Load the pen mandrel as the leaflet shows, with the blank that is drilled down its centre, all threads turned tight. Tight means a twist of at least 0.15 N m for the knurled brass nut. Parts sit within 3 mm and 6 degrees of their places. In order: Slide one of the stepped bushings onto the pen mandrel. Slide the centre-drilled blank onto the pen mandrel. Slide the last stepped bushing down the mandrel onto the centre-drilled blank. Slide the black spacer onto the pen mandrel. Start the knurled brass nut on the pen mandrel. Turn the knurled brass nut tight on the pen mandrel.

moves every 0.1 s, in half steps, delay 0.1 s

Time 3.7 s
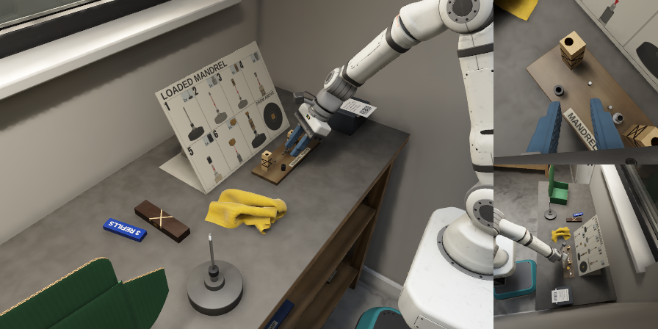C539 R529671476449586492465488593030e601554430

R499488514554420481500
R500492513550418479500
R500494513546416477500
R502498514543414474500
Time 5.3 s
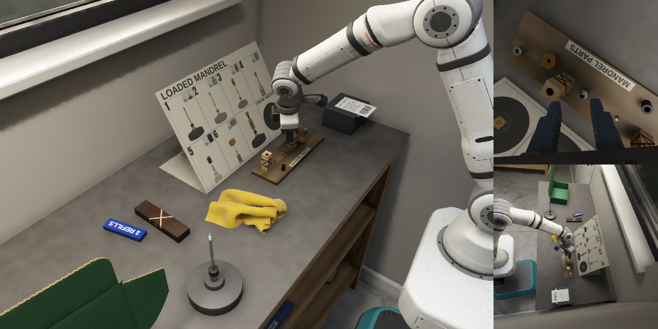C539 R529667488513593534508533406030e585559425

R502498512495422444500
R499498511493430445500
R499500508494444455500
R500500506494460468500
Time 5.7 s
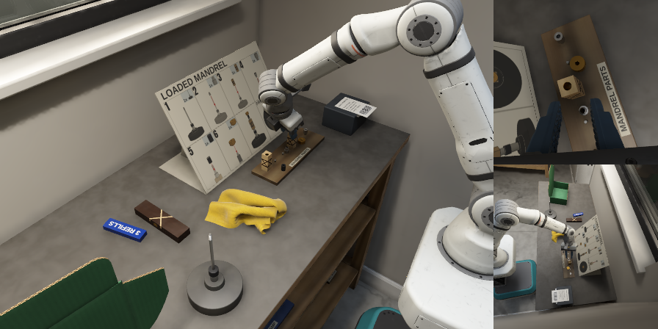C539 R530667490528586543569513429030e579563425

R503500503496480483500
hold
hold
R499522498
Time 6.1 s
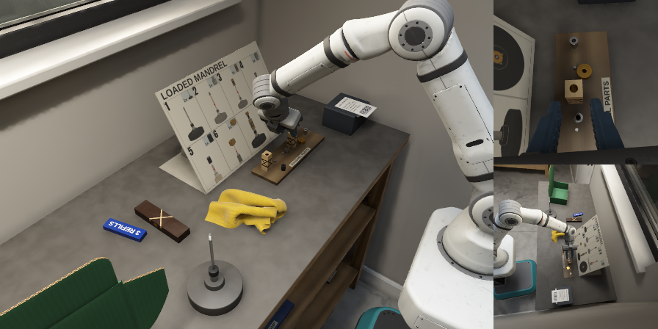C539 R530667491532583546582500443030e576565426

R499546498
R499558498
R499556498
R502546499
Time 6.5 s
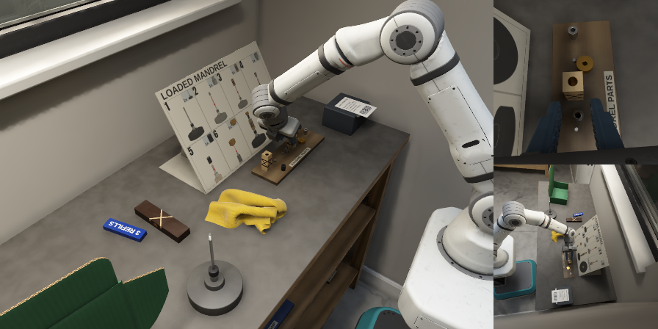C539 R529675491532583546582500442030e573568427

R500532500
R500516500
R500504500
hold
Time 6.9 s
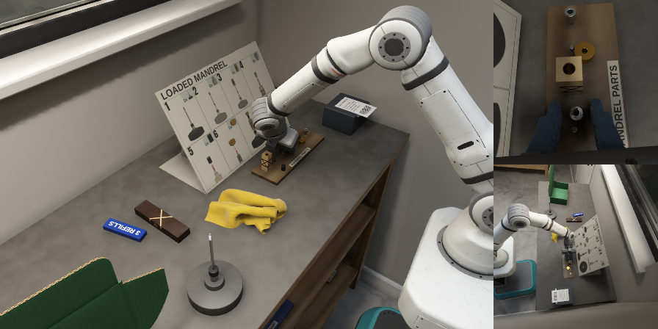C539 R529682491533583546582500442030e570571429

hold
R500500500500500500470
hold
hold
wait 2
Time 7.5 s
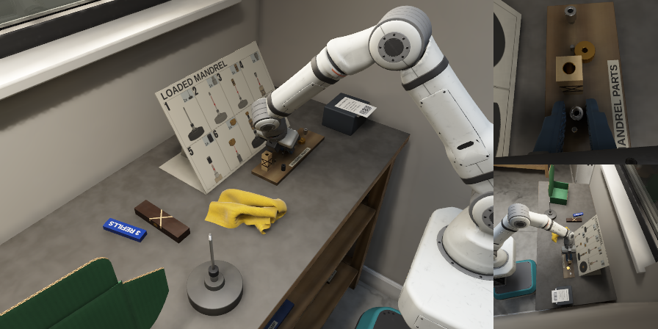C539 R529683491532583546582500442017e570571429

hold
R502496499
R500478497498496501500
R496458493496492501500
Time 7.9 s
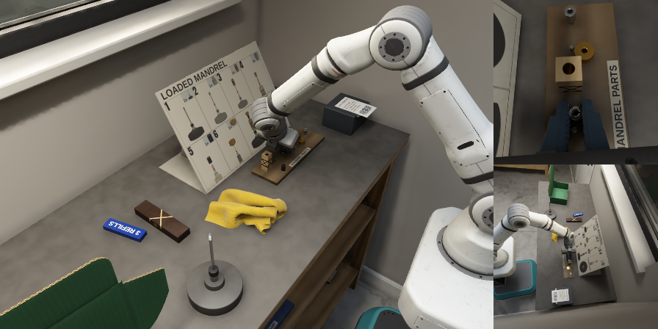C539 R529682491532583546582500443013e570571429

R487444469487478500500
R478442443482464500500
R473448421482458500500
R468456412483456501500
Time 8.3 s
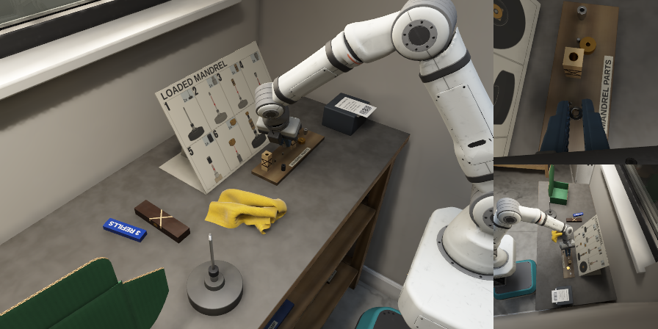C539 R526670482523587543592496460013e577564423

R464462407483456501500
R466464406484458503500
R466466406487458503500
R466466406487456503500
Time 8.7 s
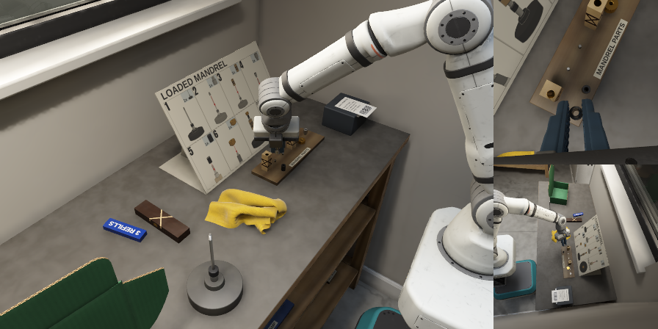C539 R518662462508592538600495493013e584556413

R464464405490456503500
R464464405491456505500
R466464406492456506500
R466464406495456507500
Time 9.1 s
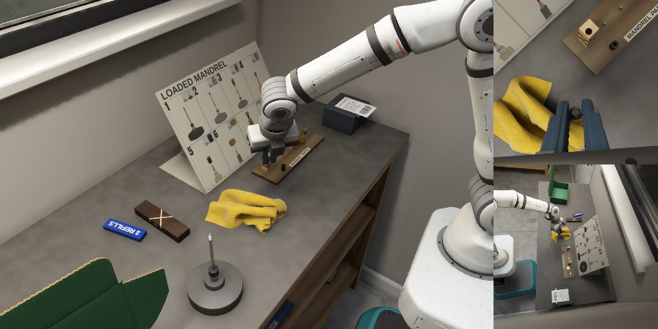C539 R510654441493595532596498527013e591551404

R466464406498456507500
R464464405499456508500
R464464407499456508500
R464464407501456510500
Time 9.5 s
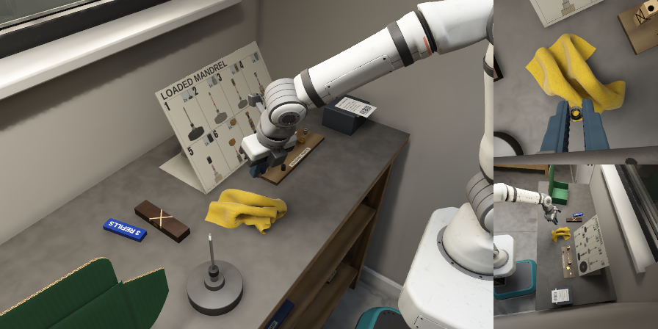C539 R503646420478594526582503557013e597549398

R464466407503458510500
R467466408503458510500
R467468411506460510500
R468468412507460512500
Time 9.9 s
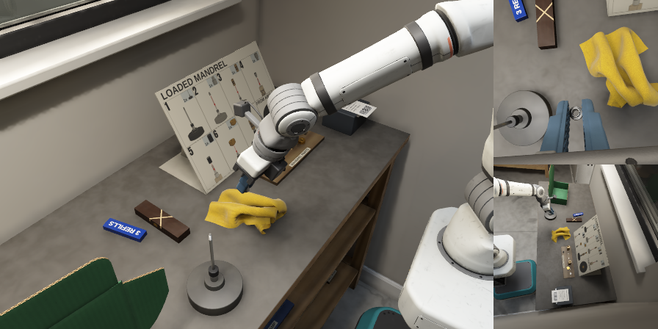C539 R495638400464591519559506580013e601548394

R468472412507462512500
R468476415510464512500
R469486419510466512500
R474498425509468511500
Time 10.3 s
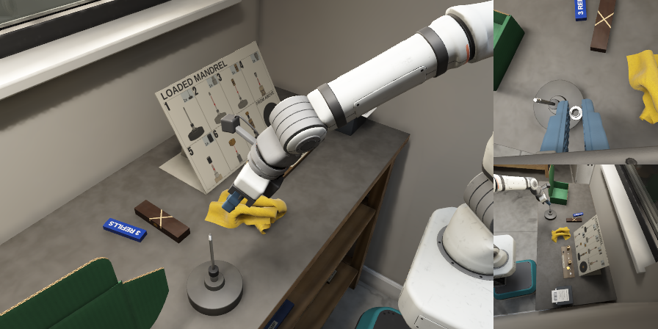C539 R488633381451586514534504594013e602548390

R482510447506478508500
R489520468504488505500
R494516487503494503500
hold
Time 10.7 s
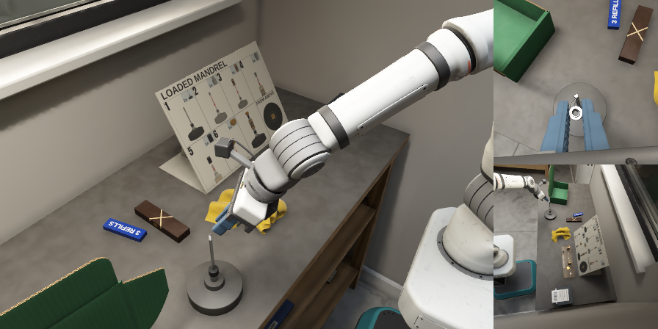C539 R484635370445583511520500598013e599549386

hold
hold
R484502506
R471506512
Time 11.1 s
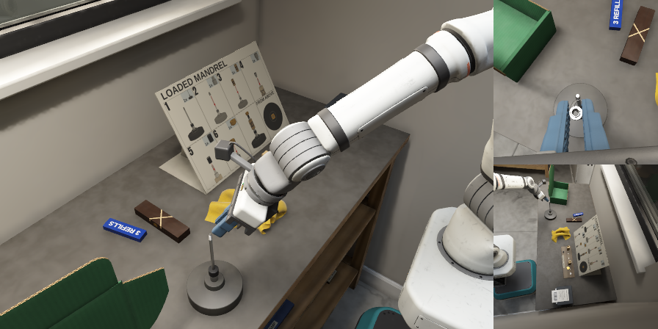C539 R484636371445583511519500598013e598549386

R472510510
R484508506
R496506501500500503500
R500508500
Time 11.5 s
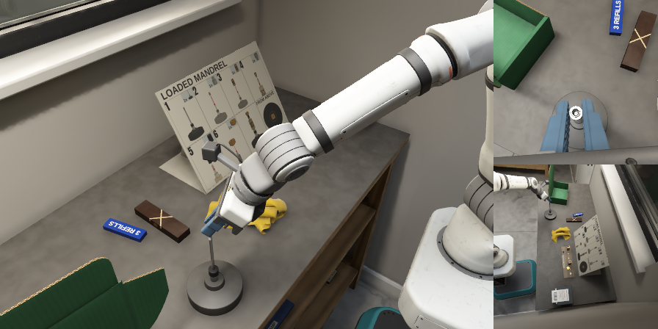C539 R479638372445583511519500598013e594550386

R503518500500500503500
R503530500
R503546500
R503558500
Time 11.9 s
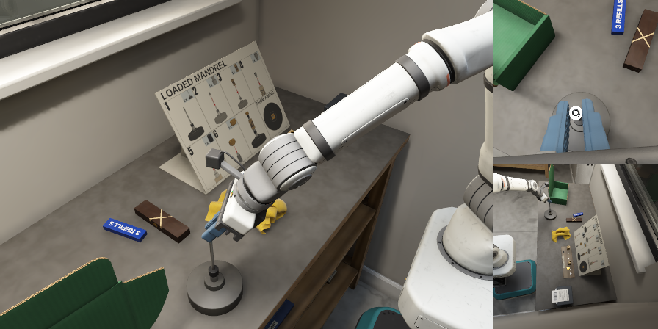C539 R479642372443581510519501598013e593551386

R501566502502500496500
R501568502500500494500
R500564500
R500556500
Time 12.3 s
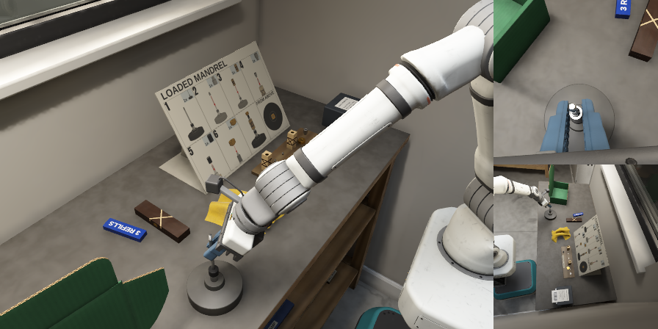C539 R479657372445583510519501598013e586554384

R501544502
R500530500
R500518500
R500512500
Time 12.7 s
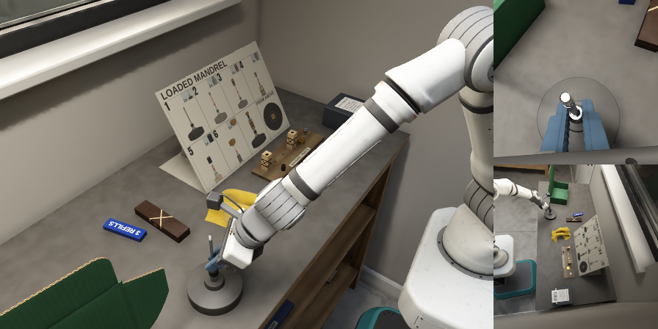C539 R479665372445583511519500598013e581557383

R500506500
hold
hold
R501502502499500498527
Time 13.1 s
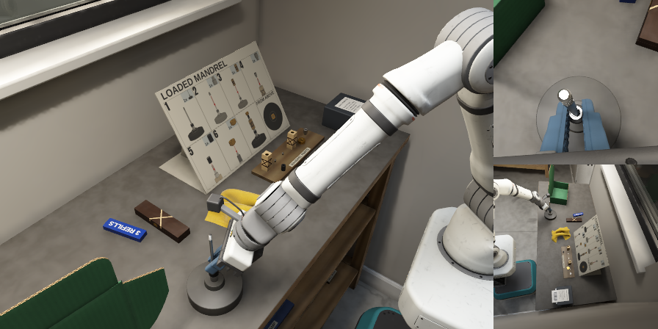C539 R479666372444582511519500598013e580557383

hold
hold
hold
hold
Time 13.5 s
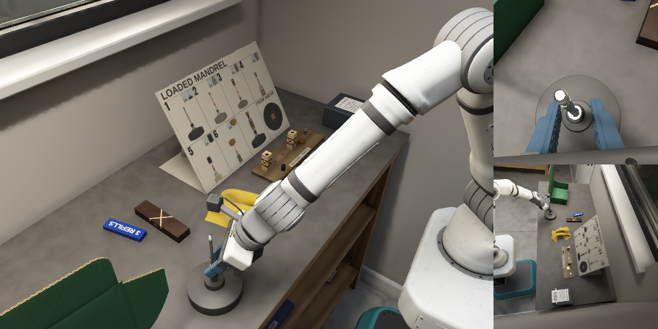C539 R479666372445583510519501598035e580557383

hold
R513496497500502500500
R536492493499506498500
R558488506495516494500
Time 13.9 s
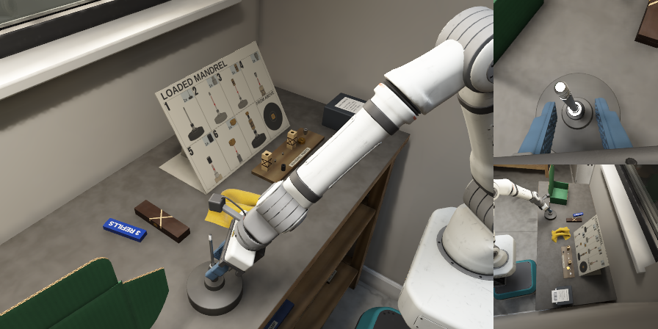C539 R481666372445583511521501598040e581557383

R570488533490532488500
R567492564488542486500
R553496588488544486500
R542500603491542486500
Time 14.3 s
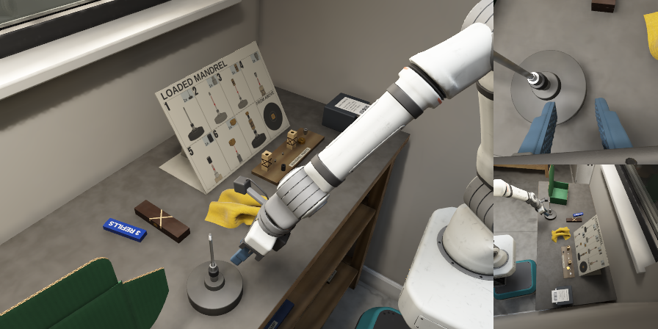C539 R495664381455588517544505590040e590552385

R535500607493542488500
R535500607494542490500
R535500607497542490500
R535500607499542490500
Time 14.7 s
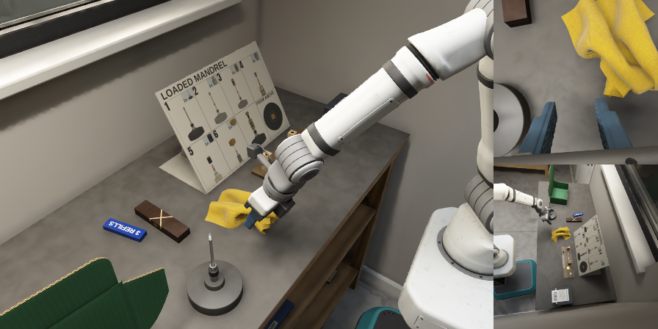C539 R503664405469592523570506571040e593551393

R535500607501542492500
R536500608502544493500
R536500608503544495500
R533500608505542493500
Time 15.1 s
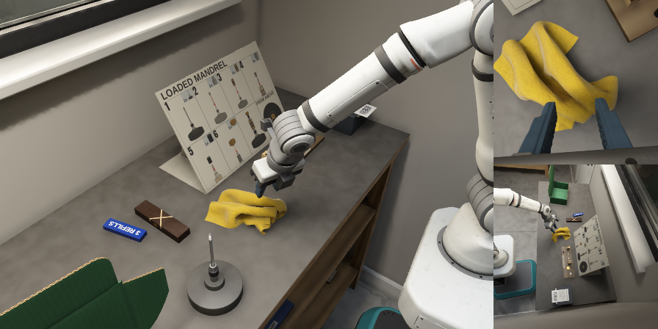C539 R511664428484594530590501545040e592551399

R533502608506542495500
R535504607509542495500
R535502607510542497500
R535502607510542497500
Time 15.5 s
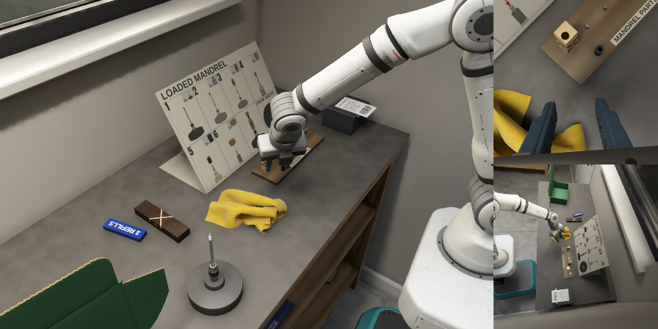C539 R519665451498593537599496514040e590552406

R533504608513542497500
R532506606514542498500
R532504606516542500500
R533504605518540500500
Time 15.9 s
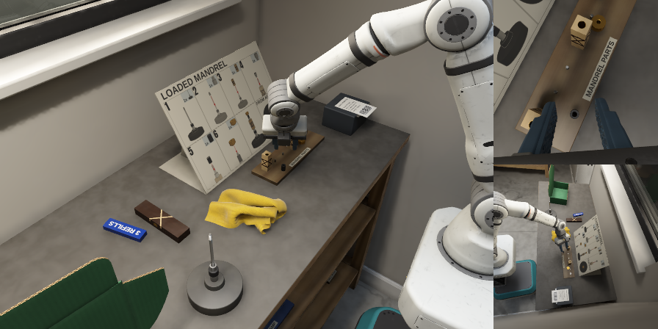C539 R526666474513589543598495482040e586556415

R534506602518536500500
R528506586516532500500
R521504566513524500500
R512500539510514499500
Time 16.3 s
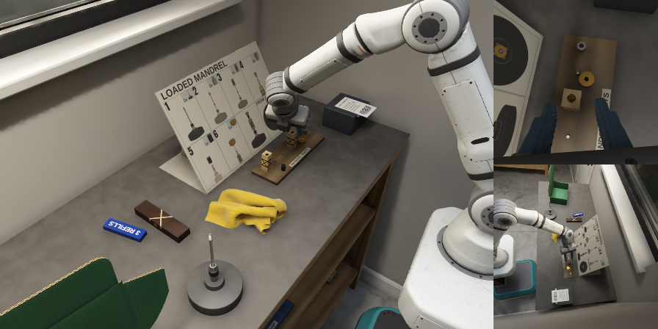C539 R533667495525584548590499456040e582561425

R504500517
hold
hold
hold
R500518497
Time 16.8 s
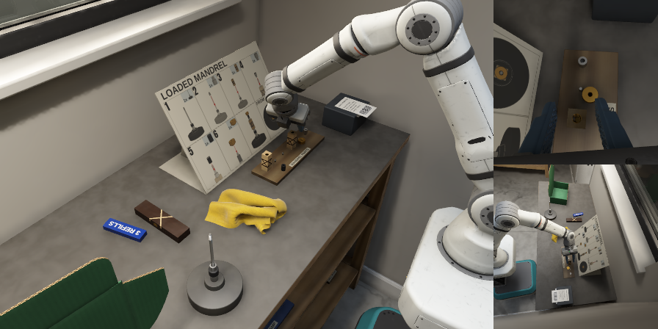C539 R534667499527583549588500453040e580563428

R499538496
R497548497
R499546498
R500538500
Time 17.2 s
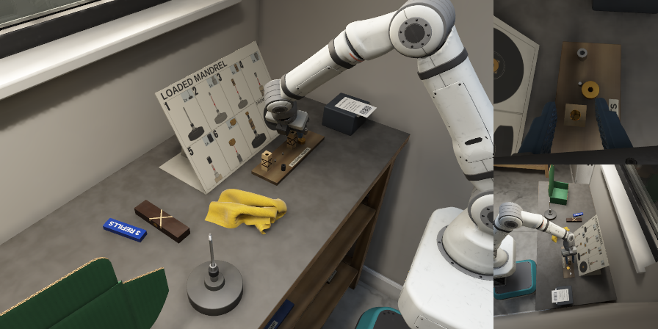C539 R534674498527583550588500453040e577565429

R500528500
hold
R502504499
hold
